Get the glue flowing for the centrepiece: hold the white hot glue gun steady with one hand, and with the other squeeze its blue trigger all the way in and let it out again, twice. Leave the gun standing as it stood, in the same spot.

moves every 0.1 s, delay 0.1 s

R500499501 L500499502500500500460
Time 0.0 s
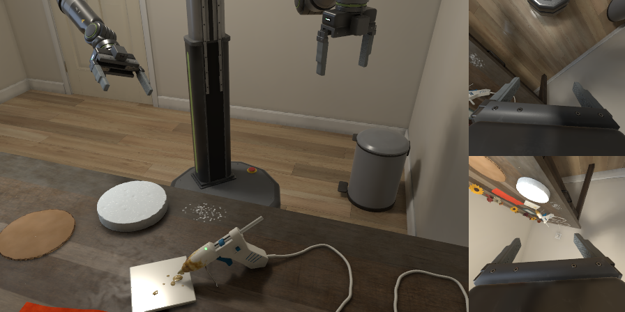C532 R433592480547540421570537561110e368544580 L560575467500600500590500543110e554547535

R501497499501501499500 L500498500499499502460
R502495495503503497500 L499497498499497504460
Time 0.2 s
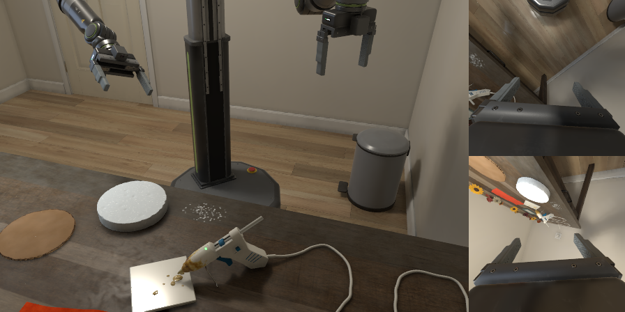C532 R433592480547540421570537561110e368544580 L560575467500600500590500543110e554547535

R505491489505505494500 L497494494498494508500
R509486481508508491500 L494491490496492512462
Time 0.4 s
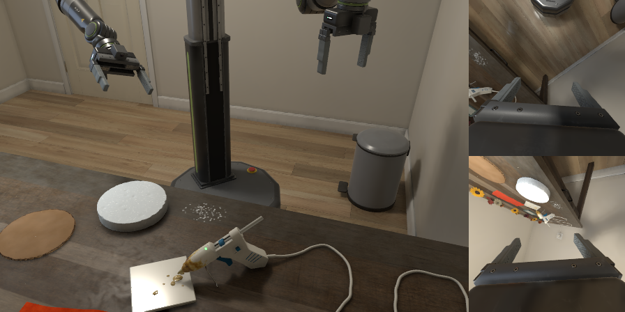C532 R434591478546541421573533560110e368544579 L560575466496600499589504546099e555546535

R512483475511511488500 L493488487494489516500
R513480470513513486500 L492486484493486520500
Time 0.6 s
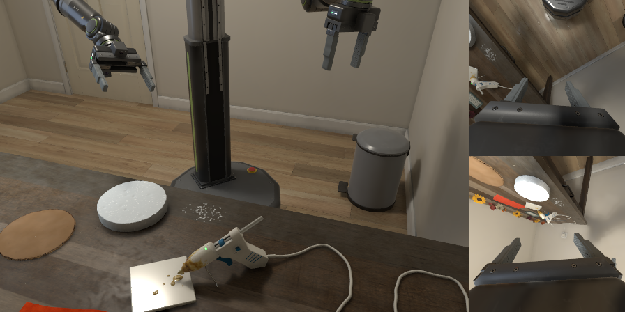C532 R436587473544543421579522556110e368545574 L558573463486599495584515552070e558545534

R514478468514514485500 L492484482493486521500
R515478469514515484500 L491483481493486521500
